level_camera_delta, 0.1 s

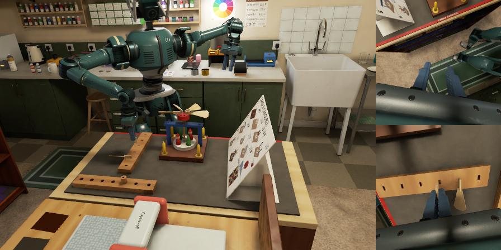R -286 619 1072, 0 100 0, -7 0 -100, 4. L 196 404 1402, -22 95 -22, -71 0 71, 32. Base. Camera 734, -2 47 88, 100 5 0

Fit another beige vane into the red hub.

R530464504500482501496 L500500500 B500500500
